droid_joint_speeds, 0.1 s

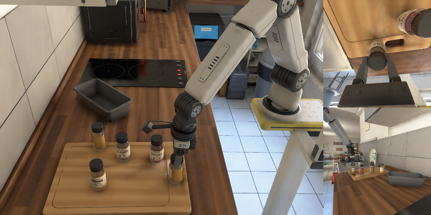R joints -34 28 109 -6 38 38, 486 239 1010, 11 0 -99, 0 -100 0, 36. Camera 546 858 1627, -2 -82 -58, -100 0 2

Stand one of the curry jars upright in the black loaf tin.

[0.00, -0.25, -0.08, 0.04, 0.33, -0.05, 0.62]
